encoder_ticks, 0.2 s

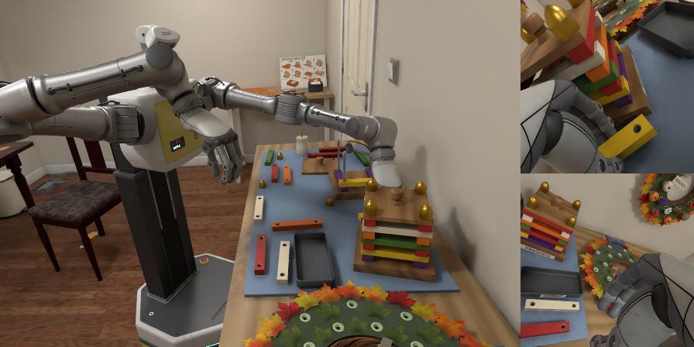R joints 97 95 -75 114 -95 75 -126, 544 -339 259, 0 1 -100, 98 -17 0, 30, tips 15 27 134, 25 74 136, 7 73 136, -11 75 132. L joints 84 13 -58 35 91 -60 -32, 832 -39 41, 0 0 -100, -45 89 0, 19, tips 16 -32 134, 25 -68 136, 7 -67 135, -11 -66 132. Torso joints 648. Base. Camera 954 -881 558, -46 78 -42, 88 47 -8
3149,3126,1200,3349,965,2901,614,30,15,27,134,25,74,136,7,73,136,-11,75,132,2999,2193,1392,2449,3086,1365,1689,19,16,-32,134,25,-68,136,7,-67,135,-11,-66,132,648,0,0,2048

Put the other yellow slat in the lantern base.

3149,3126,1200,3350,964,2901,615,30,15,28,134,25,73,135,7,73,136,-11,75,132,3018,2238,1380,2520,3096,1343,1740,4,17,-53,127,23,-55,132,7,-61,133,-11,-63,131,648,0,0,2048
